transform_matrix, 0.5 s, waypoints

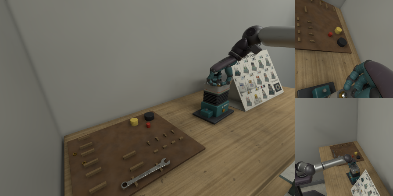R 587 -151 173, 1 -1 -100, 63 77 0, 8, tips 17 30 107, 18 63 108, 6 43 74, -10 40 66, -22 39 59. Base. Camera 183 429 417, 82 -42 -40, -48 -87 -9
matrix: -0.773 0.635 0.006 0.587 0.635 0.773 -0.007 -0.151 -0.009 -0.001 -1.000 0.173; gripper: 0.008; thumb: 0.017 0.030 0.107; index: 0.018 0.063 0.108; middle: 0.006 0.043 0.074; ring: -0.010 0.040 0.066; little: -0.022 0.039 0.059
base: 0.000 0.000 0.000

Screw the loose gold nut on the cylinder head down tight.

matrix: -0.876 0.483 0.002 0.586 0.483 0.876 0.000 -0.151 -0.001 0.001 -1.000 0.173; thumb: 0.017 0.030 0.106; index: 0.017 0.063 0.108; middle: 0.006 0.044 0.074; ring: -0.010 0.039 0.065; little: -0.021 0.039 0.060
